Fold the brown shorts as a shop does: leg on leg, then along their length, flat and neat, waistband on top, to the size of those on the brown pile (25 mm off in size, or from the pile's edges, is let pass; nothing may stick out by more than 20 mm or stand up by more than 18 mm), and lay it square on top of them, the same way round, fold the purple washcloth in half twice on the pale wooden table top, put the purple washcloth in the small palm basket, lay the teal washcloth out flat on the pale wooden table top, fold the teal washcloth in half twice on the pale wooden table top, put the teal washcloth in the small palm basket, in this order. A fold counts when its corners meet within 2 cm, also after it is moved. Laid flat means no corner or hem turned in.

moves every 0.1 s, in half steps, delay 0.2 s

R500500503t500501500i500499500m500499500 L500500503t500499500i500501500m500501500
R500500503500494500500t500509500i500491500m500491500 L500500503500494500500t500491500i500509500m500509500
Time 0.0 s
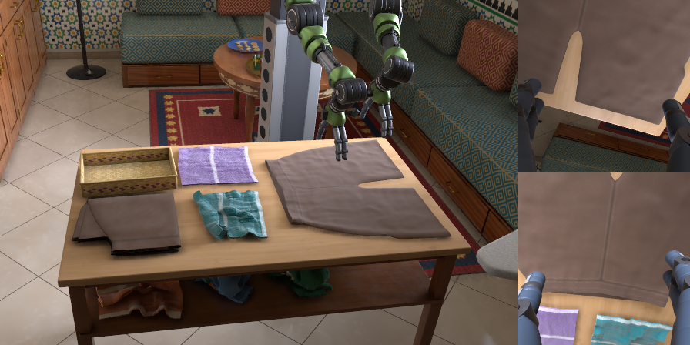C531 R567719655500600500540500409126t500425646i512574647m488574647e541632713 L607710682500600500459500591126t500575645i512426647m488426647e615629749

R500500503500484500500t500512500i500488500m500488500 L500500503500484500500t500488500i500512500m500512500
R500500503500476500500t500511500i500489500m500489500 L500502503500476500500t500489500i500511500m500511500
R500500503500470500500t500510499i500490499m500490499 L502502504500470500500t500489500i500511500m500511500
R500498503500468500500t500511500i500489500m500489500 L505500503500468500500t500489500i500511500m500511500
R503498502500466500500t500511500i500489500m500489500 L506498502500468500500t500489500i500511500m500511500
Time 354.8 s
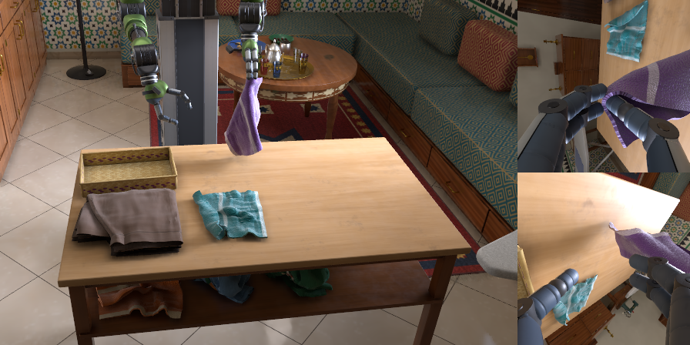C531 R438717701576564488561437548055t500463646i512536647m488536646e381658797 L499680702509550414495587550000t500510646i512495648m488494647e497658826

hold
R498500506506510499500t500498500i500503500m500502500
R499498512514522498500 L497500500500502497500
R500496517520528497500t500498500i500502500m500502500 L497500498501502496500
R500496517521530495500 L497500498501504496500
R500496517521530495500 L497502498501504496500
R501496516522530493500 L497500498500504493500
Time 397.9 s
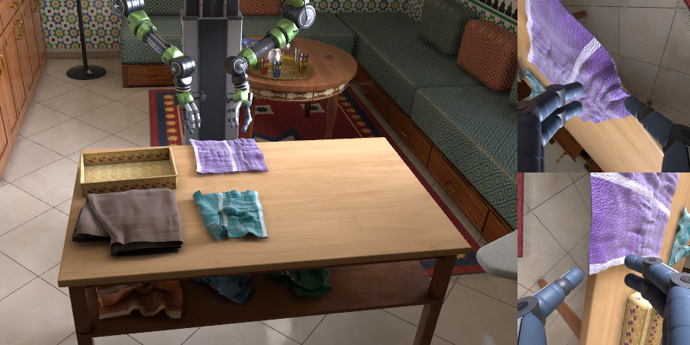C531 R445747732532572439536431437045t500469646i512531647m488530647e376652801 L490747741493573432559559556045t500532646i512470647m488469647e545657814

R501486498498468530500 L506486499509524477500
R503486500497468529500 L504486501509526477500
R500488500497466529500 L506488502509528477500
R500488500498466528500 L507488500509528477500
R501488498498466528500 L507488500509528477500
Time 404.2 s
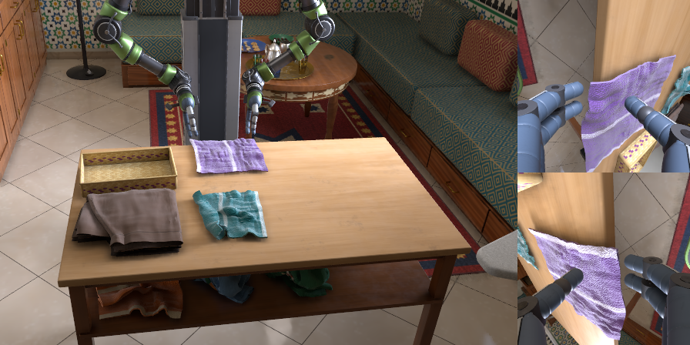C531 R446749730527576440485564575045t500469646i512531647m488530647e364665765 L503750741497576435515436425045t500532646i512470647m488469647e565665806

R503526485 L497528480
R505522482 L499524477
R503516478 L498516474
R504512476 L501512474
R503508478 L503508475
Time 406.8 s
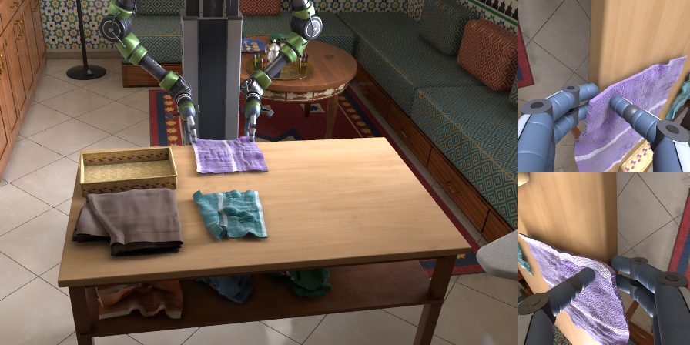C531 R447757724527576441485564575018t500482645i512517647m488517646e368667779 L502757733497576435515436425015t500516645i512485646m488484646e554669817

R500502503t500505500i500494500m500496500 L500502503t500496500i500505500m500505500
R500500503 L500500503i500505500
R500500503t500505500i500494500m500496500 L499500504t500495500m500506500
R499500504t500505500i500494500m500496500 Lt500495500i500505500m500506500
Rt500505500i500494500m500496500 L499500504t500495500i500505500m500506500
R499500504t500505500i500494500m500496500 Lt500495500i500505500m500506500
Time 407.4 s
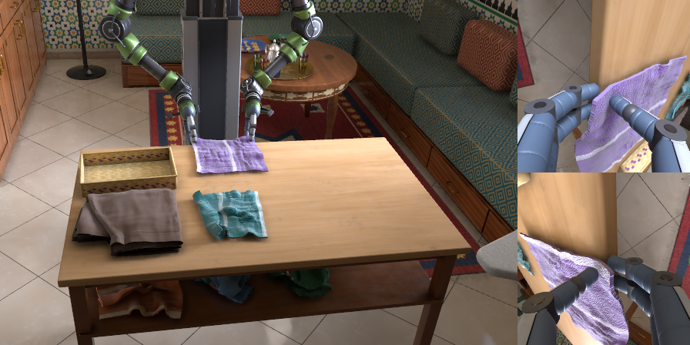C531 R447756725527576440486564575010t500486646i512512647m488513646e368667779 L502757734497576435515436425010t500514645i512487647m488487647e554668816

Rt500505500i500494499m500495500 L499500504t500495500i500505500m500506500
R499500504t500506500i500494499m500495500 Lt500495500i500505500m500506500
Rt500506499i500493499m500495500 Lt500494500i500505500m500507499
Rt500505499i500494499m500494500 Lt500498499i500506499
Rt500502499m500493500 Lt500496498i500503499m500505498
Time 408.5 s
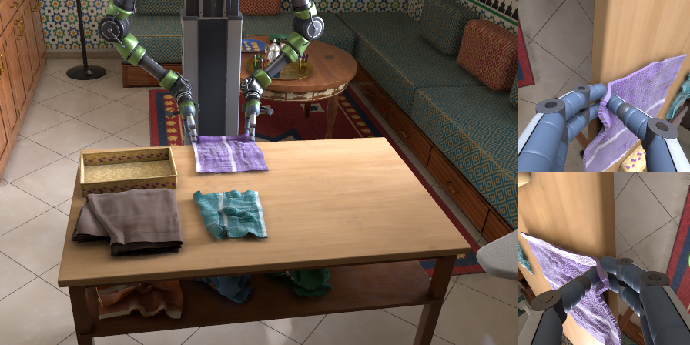C531 R447756726527576440486564575000t500491647i512504647m488507648e367667776 L501756735497576435515436425000t500509646i512494647m488495648e556668815

R501496498503500500500 L500494500503500500500
R502488497504500501500 L500486497504500501500
R503482492507500500500 L503482492508500503500
R501482488509500501500 L504482488508500503500t500490496i500507497m500509496
R503482482510502502500 L504482483510500502500t500489496
R505480479512502501500 L505480479510500502500
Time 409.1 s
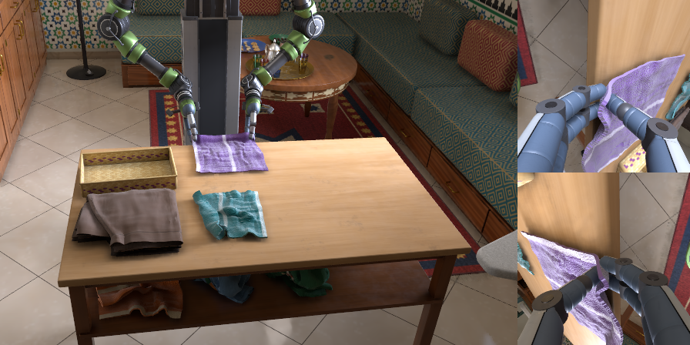C531 R447753725527578443485562577000t500492647i512504648m488507648e366666780 L502754734496578437515438423000t500509646i512494647m488494648e556667818

R507480473513500502500 L507480473513500502500
R505478469516500501500 L506480470515500503500
R506478467518500503500 L506478467519498504500
R507476466520502502500 L507474466521498505500m500510496
R507474466524502504500 L508472464523498506500
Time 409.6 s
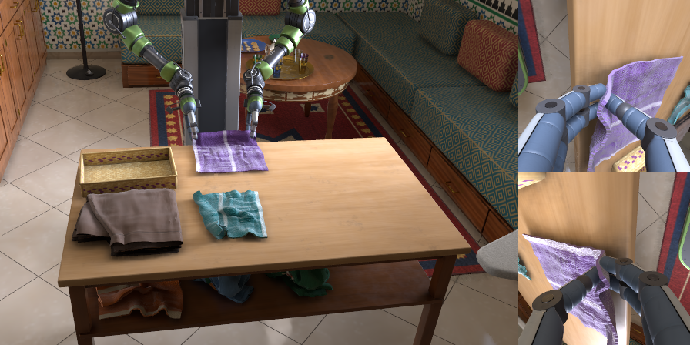C531 R448749719525584452485553584000t500492647i512504648m488507648e369665796 L503749729495584446517447417000t500509647i512494648m488494648e548666830

R506470463527502504500 L508470464524500507500
R508468464527500504500 L508468464525500506500
R508468464527500504500 L508466464528500505500
R508470464531500505500 L508468464531500505500
R511470464534500507500 L506470463534500507500
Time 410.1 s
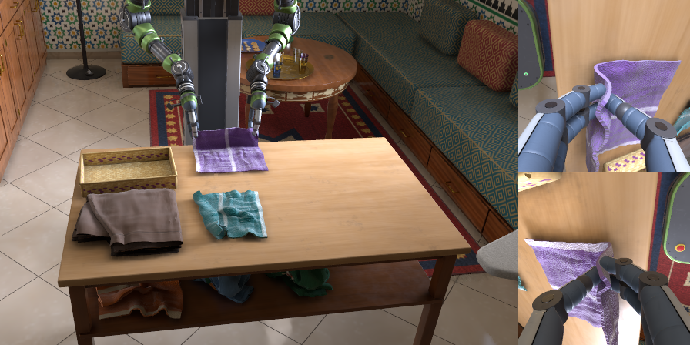C531 R450742712522592468485535592000t500492647i512504648m488507648e381667806 L505742721491592462520464409000t500508646i512494648m488494649e534668834

R511476464537498506500 L505476462536500508500
R511482464537498506500 L505482462538500509500
R510494461537500506500 L505494462539500508500
R510504461539500508500 L506506460537500506500
R510514461539500508500 L509516460537500506500
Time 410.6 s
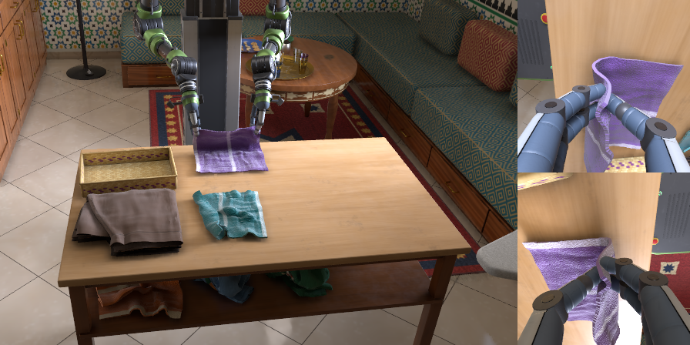C531 R451736704518598491485512598000t500492647i512504648m488507648e395673800 L506736714487598485522488403000t500508646i512494648m488494649e524673823

R509520460537500506500 L509520460537500506500
R508524461534502507500 L509522460537500506500
R508524461534502507500 L508524461534498507500t500491496
R509524462531502507500 L509524462531498505500
R506522463530502506500i500491496 L508524464529498503500
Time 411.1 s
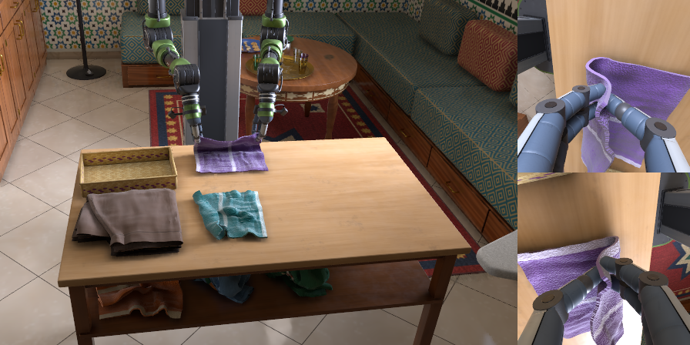C531 R454740695512597522485480597000t500493647i512504648m488508648e408678780 L508740704481597517522521405000t500508646i512494648m488493649e519678800

R507522466525502506500 L508524464527500504500
R507522466524502504500 L507522466524500504500
R507522466521500505500 L507522469522498503500
R507520469519500504500 L507520469519498504500
R506520470517500504500 L507522469516498501500
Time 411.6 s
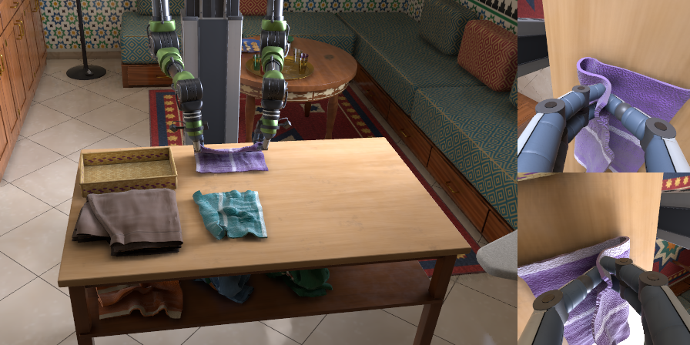C531 R455744688508591541488460591000t500493647i512504648m488508648e416677761 L510744697477591536522540411000t500508646i512494648m488493649e519677778

R505520472512502504500 L506520470513500502500
R507520473510502502500 L504520473512500501500
R506518475509502501500 L506518475509500501500
R504516476508500503500 L504518476507498500500
R503516478508500503500 L505516479507498500500
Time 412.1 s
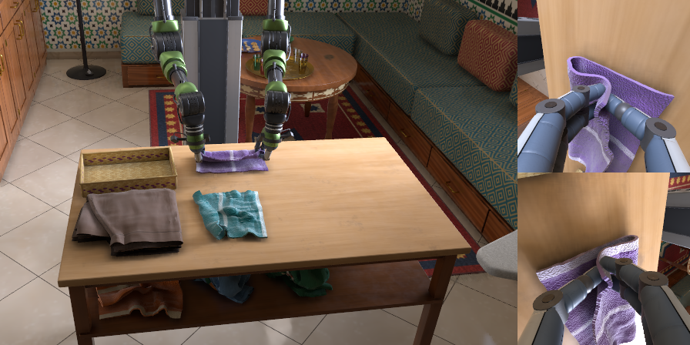C531 R457749680506584553490447584000t500493647i512504648m488508648e421673745 L511749689475584548521553418000t500507646i512494648m488493649e520672762

R505514479506500502500 L504514481507498500500
R505514482506502502500 L505514482506500502500
R504512483506500502500 L504512483504500501500
R502510487506500502500 L503510485504500501500
R501506491 L501508491
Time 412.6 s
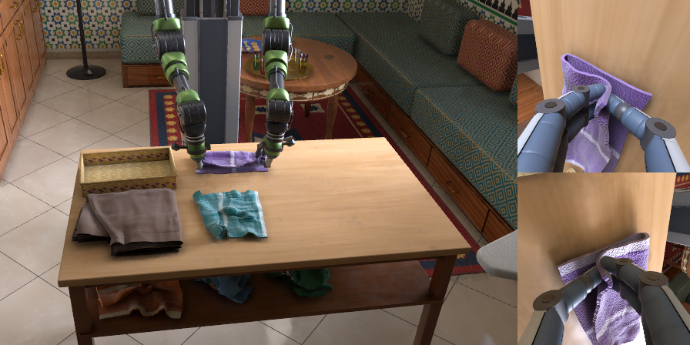C531 R458751676505581558491442581000t500493647i512504648m488508648e425668735 L512752685474581552522558421000t500507646i512494648m488493649e520667751

hold
hold
hold
hold
hold
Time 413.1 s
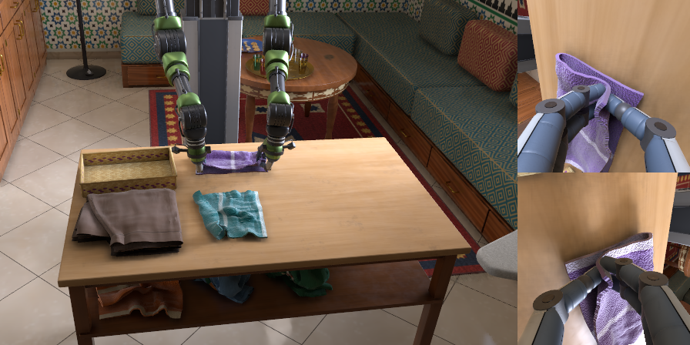C531 R458753674504580560492440580000t500493647i512504648m488508648e427666730 L513753683474580554522559423000t500507646i512494648m488493649e521664746

R499504494 L502502497
R497504490 L505502496
L505502496
hold
hold
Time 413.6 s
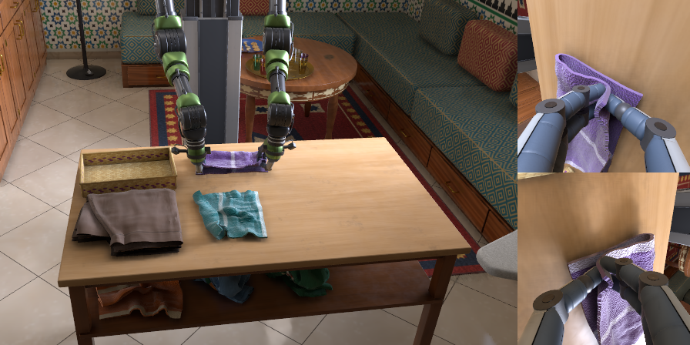C531 R458753673504580560492440580000t500493647i512504648m488508648e427665729 L513753683474580554522560423000t500507646i512494648m488493649e521664745

hold
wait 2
R500500500t500507496i500494496m500493496 L500500500t500494497i500506497m500508496
R500498497t500497498i500504498m500503498 L500498497t500503499i500496499m500498498
R501496496t500486499i500515498m500512498 L501496496t500514500i500486499m500487498
R502496494t500482500i500519499m500516499 L500496493t500517500i500483499m500483498
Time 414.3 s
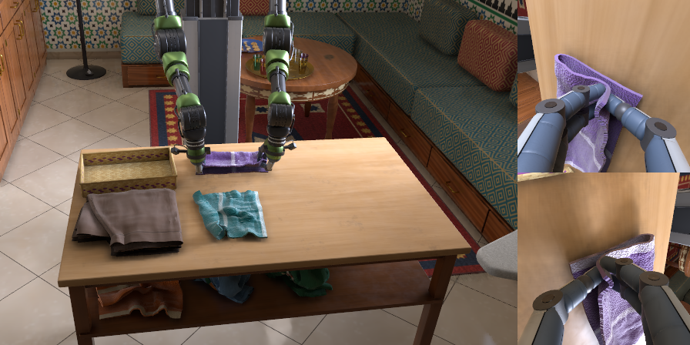C531 R458753673504580560492440580000t500493646i512505648m488508648e427665728 L513753682474580554522559423000t500508646i512494648m488493649e521664745

R503496492t500484500i500517500m500515500 L500496493t500516500i500485500m500484499
R502496490t500492500i500510500m500508500 L501496491t500508500m500491500
R504494488i500504500 L502496490t500504500
R503494485i500501500 L502496487i500499500
R503496485 L501496484t500502500
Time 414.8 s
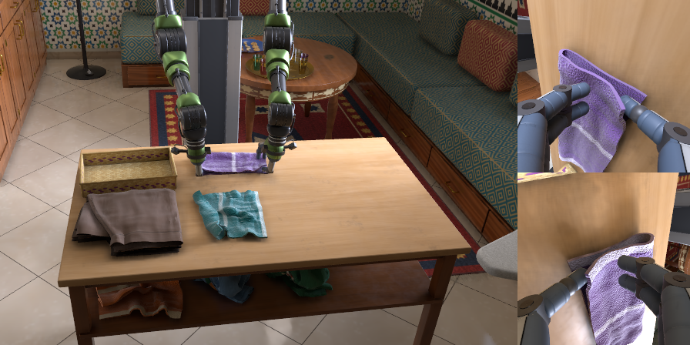C531 R458752671504580560492440580032t500475645i512524646m488524647e428664726 L513752680474580554522559423031t500524645i512476647m488477647e521662743

R504496483 L503496482t500501500
R505496482 L503496482
R504496483 L503494482t500499500
R502490487496500499500 L504490488497500498500
R500480493490500498500 L503480492491500499500
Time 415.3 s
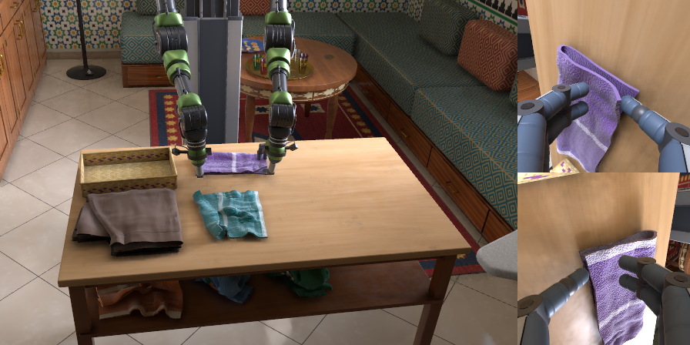C531 R459750667504580560492440580032t500475645i512524646m488524646e429661722 L514751676474580554522559423033t500526645i512476647m488476647e522659738

R500470500485500497500 L503472500487500498500
R500462503482500497500 L502462504482500497500
R500458503481500496500 L504458505481500496500
R499458502481500496500 L503458502481500496500
R500464500482500497500 L504464501482500497500
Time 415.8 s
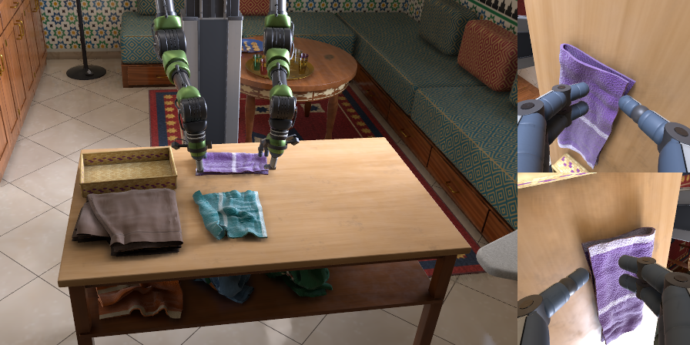C531 R459744665506585552491448585032t500475645i512524646m488524646e427665728 L515745675475585547523552418032t500525645i512476647m488476647e521663745

R500472500487500498500 L503472500487500498500
R500484500 L502484501491500499500
R500494500497500498500
hold
hold
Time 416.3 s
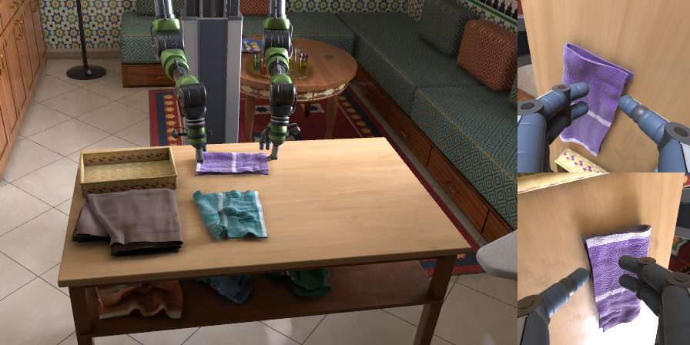C531 R459738664507590543490458590032t500475645i512524646m488524646e424670737 L516738674477590537524542412032t500525645i512476647m488476647e521669755

hold
hold
hold
R499500504 L500500503
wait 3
R499500512496500499500t500496500i500504500m500505500 L495500504500494497500t500504500i500496500m500496500
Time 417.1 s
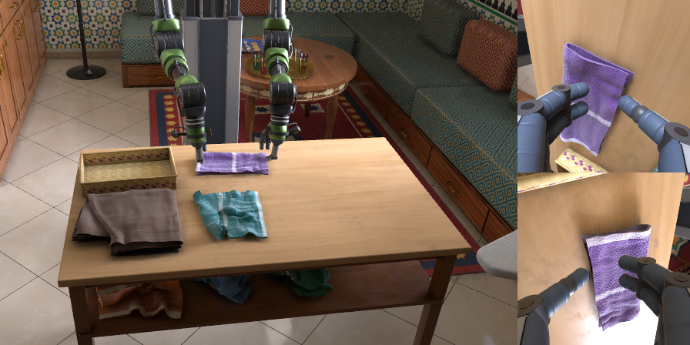C531 R459737664508590543489458590032t500475645i512524646m488524646e424670738 L516738674477590537524542412032t500525645i512476647m488476647e521669755

R497496522491500499500t500493500i500506500m500507500 L489498505499488494500t500512500i500488500m500487500
R494494533487500498500t500494500 L484498506497484493500t500520500i500480500m500480500
R492492539485500497500 L483496507497482493500t500525500i500474500m500474500
R493494544483500496500 L481498509497480493500t500528500i500472500m500472500
R493494549482500495500i500501500 L480498508497478493500t500527500i500476500m500471500
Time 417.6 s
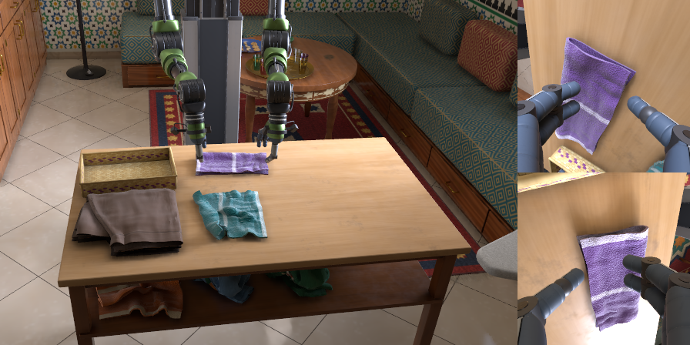C531 R459737668509592537489464593044t500469646i512529646m488530647e422672743 L514737675477591534531540414059t500539646i512463647m488463647e520670757

R492494553481500496500 L480500508496476492500t500522500i500478499m500477499
R491494558479500495500 L478500507497474490500i500484499
R491496562477498494500 L477500508497474490500t500508499m500494499
R490496566476498493500 L475500507497474490500
R491496569473500493500 L474502509497472490500m500499500
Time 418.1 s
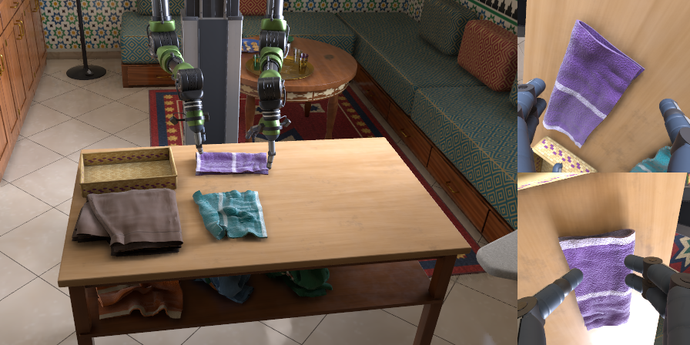C531 R457735678512596525488477597045t500468646i512530646m488531647e416677761 L510737676477593528547536419125t500572646i512430647m488429647e518672761

R491496572473500493500 L476504510497472490500
R490498574471500492500 L476504510495470489500
R490500574471498492500 L475504507495470489500
R489504575471498492500 L474506506495470489500
R490506574471500492500 L474508506495470489500
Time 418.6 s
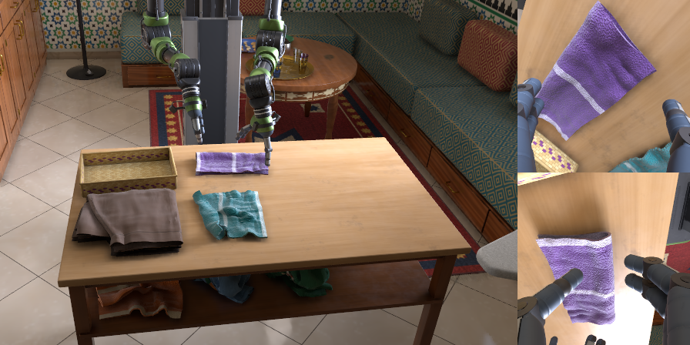C531 R455734693517598504487498599045t500468646i512530646m488531647e405677785 L504737678479595521566530431126t500575645i512426647m488426647e515673764

R492508575471500492500 L474510509498470489500
R492508575471500492500 L474510509497470490500
R491510572473500493500 L475510507495470489500
R491512569473500493500 L475512507495470489500
R493512566475498494500 L475512507495470489500
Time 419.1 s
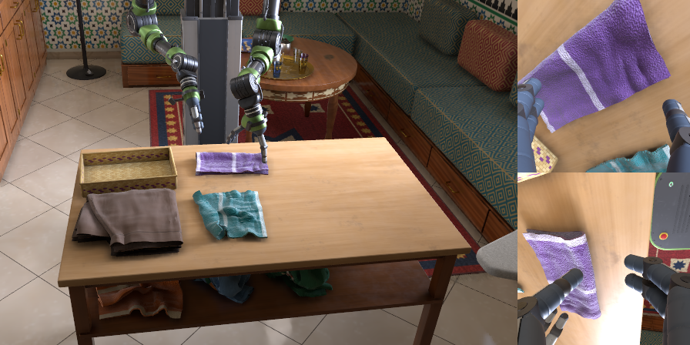C531 R453735710523595480487523596045t500468646i512530646m488531647e388670804 L498739679483598513584521450126t500575645i512426647m488426647e512673764

R495512563476498493500 L478514507497470490500
R495512555477498494500 L478514507497470490500
R496512551477500494500 L478516507497472490500
R498510545480500493500 L478516507497474490500
R497510542482500495500 L481516506497474490500
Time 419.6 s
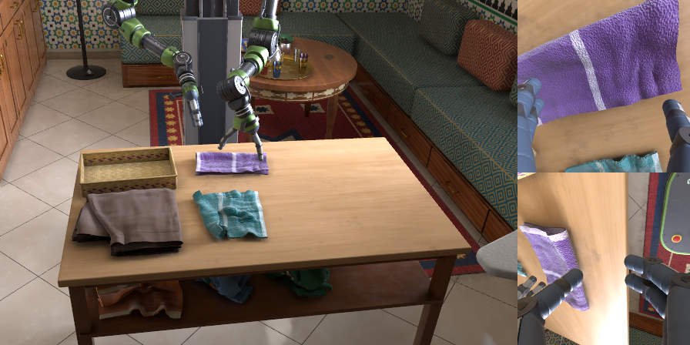C531 R451737724527589463487541590045t500468646i512530646m488531647e367662801 L493742680489599506595512471126t500575645i512426647m488426647e509672763

R498510538486500495500 L484514506499476492500
R500508532488500496500 L485516507497476493500
R501506520 L484516506497478493500
L487514505497480493500
L487514505497482493500
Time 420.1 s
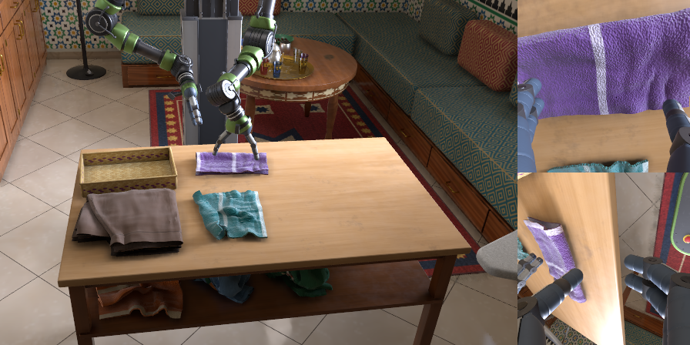C531 R450739732531582452489553584045t500468646i512530646m488531647e356661775 L488745681495600502599505490126t500575645i512426647m488426647e505670760

L489514505497484493500
R500502503 L492518504
R500502503 L498522503
L499528502500498500500
L500532500
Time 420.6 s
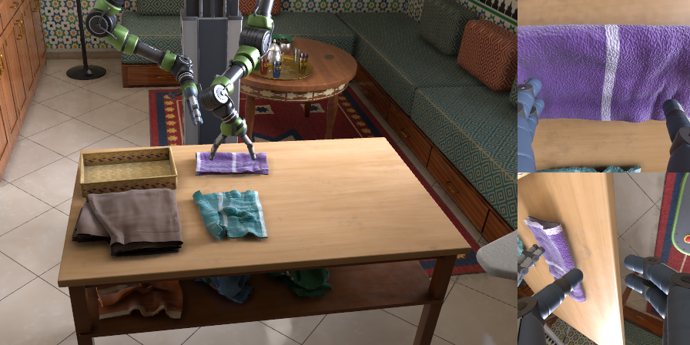C531 R450739732531582452489553584045t500468646i512530646m488531647e357661771 L486748682500600500600500502126t500575645i512426647m488426647e502668757

L502532501
L502528501
hold
L502508501
hold
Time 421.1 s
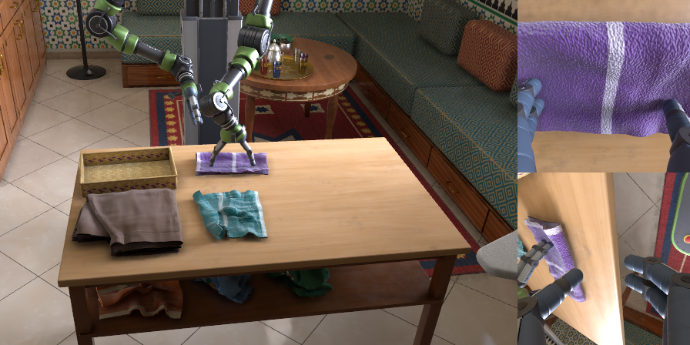C531 R450739732530582452489553584045t500468646i512530646m488531647e357661771 L486754682500600501600500503126t500575645i512426647m488426647e501667754

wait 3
R503502502
Lt500499501
Li500501500
hold
hold
L499504504500506500500
L498504506500512500500
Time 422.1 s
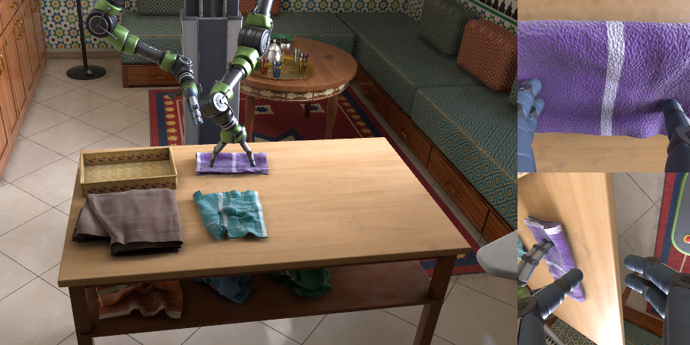C531 R450739732530582452489553584045t500468646i512530646m488531647e357661771 L486755682500600500600500503126t500575646i512426646m488426646e501667754

L496504509500520500500
L495504511499526502500
L492504514499530502500t500500499
L492504514500532500500
L491504516500534500500
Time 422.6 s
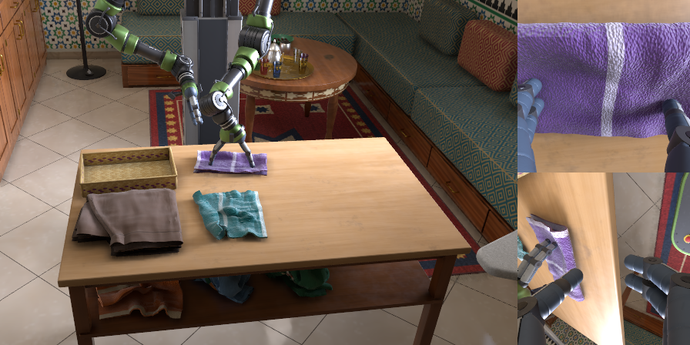C531 R450739732530582452489553584045t500468646i512530646m488531647e357661771 L485755683499600500600501490126t500575646i512426646m488426647e501668757

L491502516500534500500
L493504517500532500500
L494504515500530500500t500499501
L495504514500526500500
L498502510499520502500
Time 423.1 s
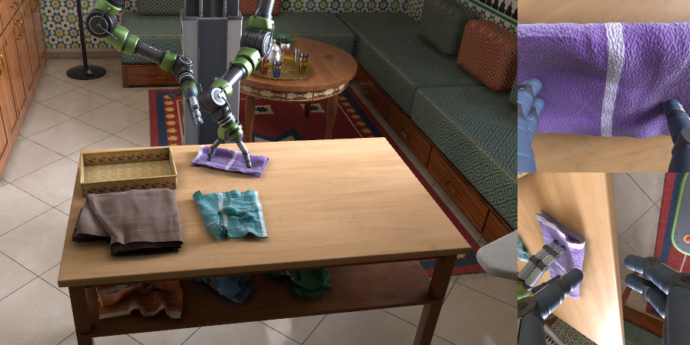C531 R450739732530582452489553584045t500468646i512530646m488531647e357661771 L483755686500600501594501466126t500575645i512426646m488426647e503671764

L500504507500512500500
hold
Li500500501
hold
hold
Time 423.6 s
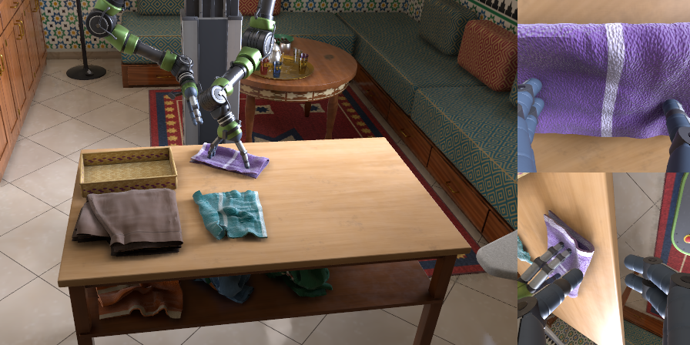C531 R450739732530582452489553584045t500468646i512530646m488531647e357661771 L482755688500600501589501455126t500575645i512426647m488426647e505673768

L499502504499506502500
L497502508499514502500t500499501
L495504511500520500500
L495504514500524500500
L494504515500528500500i500500499
L493504517500532500500t500498500
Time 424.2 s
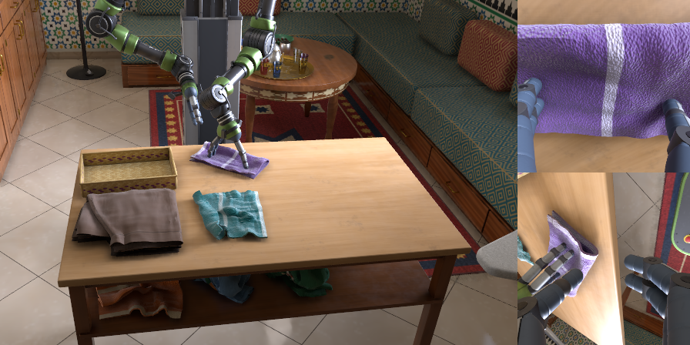C531 R450739732530582452489553584045t500468646i512530646m488531647e357661771 L482755689500600501585501448126t500576646i512426647m488426647e506674770

L493504520500536500500i500500499
L493502520499538502500m500499500
L494504523499540502500
L493502524499542502500
L493504524500544500500
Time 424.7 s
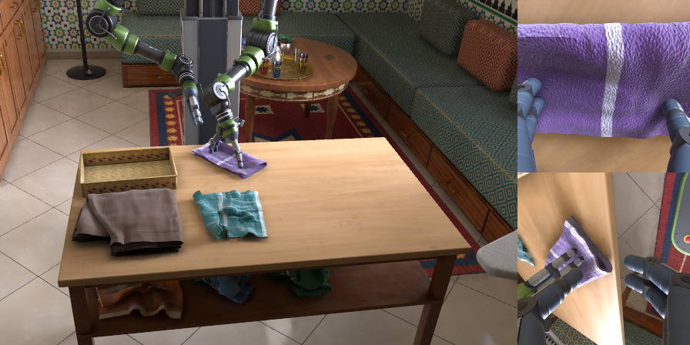C531 R450739732530582452489553584045t500468646i512530646m488531647e357661771 L480755692500600501569501428126t500575645i512426646m488426647e508675776

L493504524500544500500
L491502523500542500500
L494504523499540502500
L494504523499538502500
L496502519499536502500t500500501m500500501
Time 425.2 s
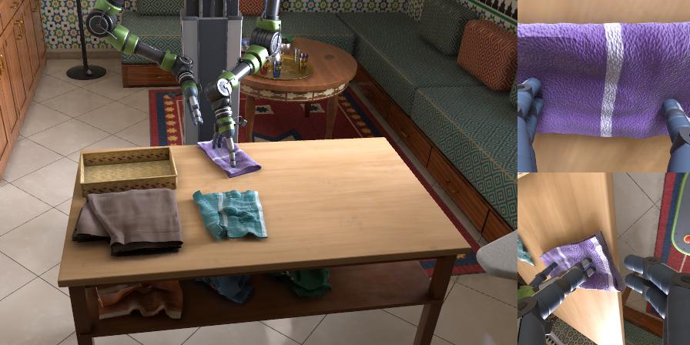C531 R450739732530582452489553584045t500468646i512530646m488531647e357661771 L478755697500600501542501409126t500574645i512426646m488426647e513677784

L496502519500532500500
L496502517500528500500m500501500
L497504515500524500500i500501501
L498504510499520502500t500499500
L500504507t500499500
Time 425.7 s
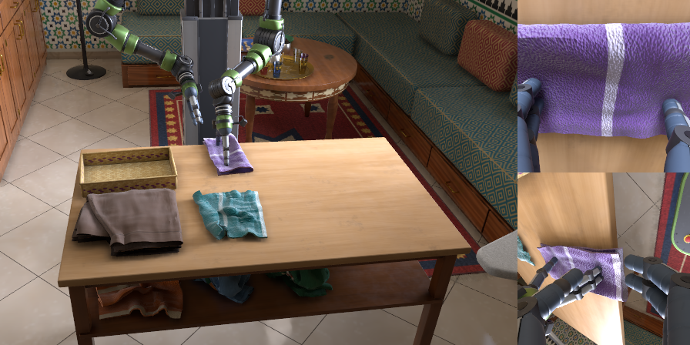C531 R450739732530582452489553584045t500468646i512530646m488531647e357661771 L477755701500600501517501401126t500575646i512426646m488426647e516678790

hold
hold
hold
L502496504t500499500i500499500
L502486504
L504480505
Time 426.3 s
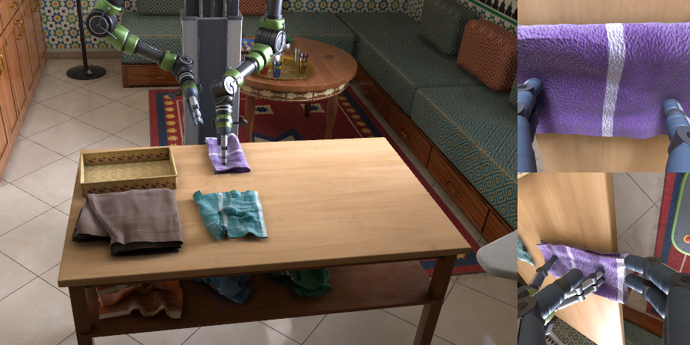C531 R450739732530582452489553584045t500468646i512530646m488531647e357661771 L476755702500600500510500401126t500575646i512427647m488426647e517678791

L504478505
L504484505500500500500t500501500
hold
hold
hold
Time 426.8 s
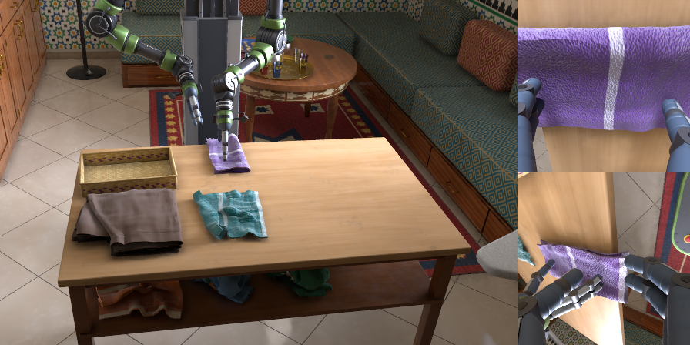C531 R450739732530582452489553584045t500468646i512530646m488531647e357661771 L477751703500600500510500401126t500574646i512426647m488426647e518678793

hold
hold
hold
L500504500
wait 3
Rt500498500i500502500m500501500 L503492507t500496500i500505500m500504500
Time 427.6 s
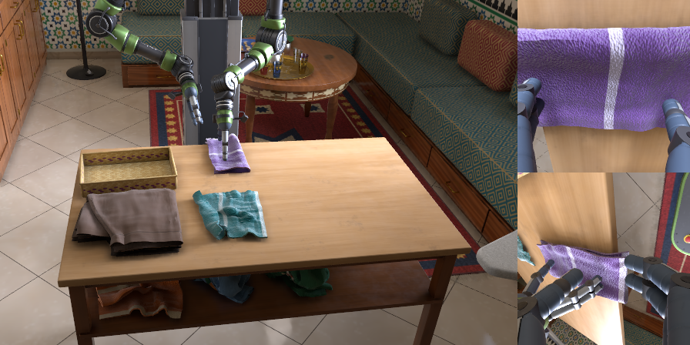C531 R450739732530582452489553584045t500468646i512530646m488531647e357661771 L477751703500600500510501401126t500575646i512426647m488426647e518678793

L505482513t500488500i500512500m500512500
L506476519497500500500
Rm500501500 L508474523494500501500t500490499i500510499m500510499
L508474527490500500500t500490499i500510499m500510499
L508476530487500501500t500489500i500510500m500511500
L509478536484500501500t500488500i500511500m500512500
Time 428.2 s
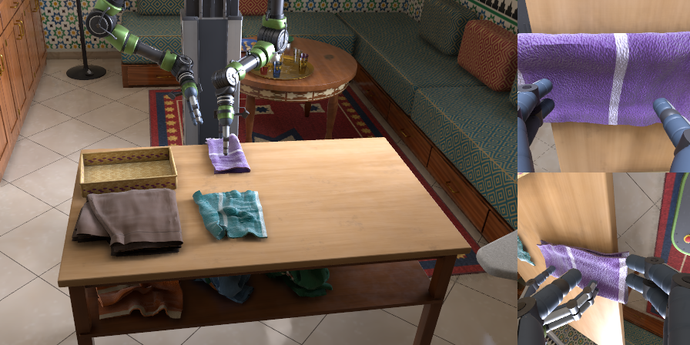C531 R450739732530582452489553584048t500467645i512532646m488531647e357661771 L478747705500600500510500401110t500564646i512437647m488438647e520678797

L510480539482500502500t500488500i500512500m500512500
L512482542480498501500t500488500i500511500m500512500
L511484544477498501500t500488500i500511500m500512500
L511486547474498502500t500488500i500512500m500512500
L512490550474500502500t500498500i500502500m500501500
